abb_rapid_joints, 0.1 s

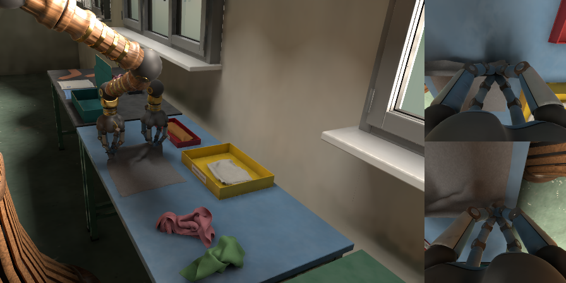R joints -5 61 -114 84 59 -62 -34, 421 220 87, 0 7 -100, -72 69 5, 8, tips 0 -13 180, 9 -1 179, 0 15 179, -11 3 180. L joints 42 65 -119 85 61 -65 -76, 629 221 84, 0 7 -100, 71 71 5, 8, tips 0 15 176, 14 1 177, -1 -13 176, -12 -1 175. Torso joints 613. Base. Camera 84 -1303 808, 46 79 -40, 88 -47 6
T_ROB_R: MoveAbsJ [-5.1,60.6,-114.1,84.1,59.1,-62.4,-33.8], vmax, fine, tool0;
T_ROB_R: g_MoveTo 7.8;
T_ROB_R: Set_thumb [0.0,-12.6,180.5];
T_ROB_R: Set_index [9.2,-0.9,178.8];
T_ROB_R: Set_middle [-0.2,14.8,179.1];
T_ROB_R: Set_ring [-11.4,3.2,180.1];
T_ROB_L: MoveAbsJ [41.6,64.8,-119.3,85.5,60.8,-65.0,-76.3], vmax, fine, tool0;
T_ROB_L: g_MoveTo 7.8;
T_ROB_L: Set_thumb [0.0,14.7,176.4];
T_ROB_L: Set_index [13.7,0.9,176.5];
T_ROB_L: Set_middle [-0.9,-12.7,175.8];
T_ROB_L: Set_ring [-11.8,-0.9,175.4];
Set_torso [612.8];
Set_base [0.0,0.0,0.0];

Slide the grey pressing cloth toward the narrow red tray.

T_ROB_R: MoveAbsJ [-7.1,59.1,-113.0,80.5,58.9,-60.4,-35.1], vmax, fine, tool0;
T_ROB_R: g_MoveTo 0.0;
T_ROB_R: Set_thumb [0.0,-1.1,174.3];
T_ROB_R: Set_index [-1.6,0.2,172.5];
T_ROB_R: Set_middle [0.1,2.5,172.3];
T_ROB_R: Set_ring [2.6,0.1,172.3];
T_ROB_L: MoveAbsJ [42.1,64.1,-120.2,83.4,60.3,-64.2,-77.7], vmax, fine, tool0;
T_ROB_L: g_MoveTo 0.0;
T_ROB_L: Set_thumb [0.0,12.2,175.1];
T_ROB_L: Set_index [7.2,-0.5,173.1];
T_ROB_L: Set_middle [-0.4,-7.4,172.9];
T_ROB_L: Set_ring [-7.0,0.3,173.1];
Set_base [0.0,0.1,0.0];
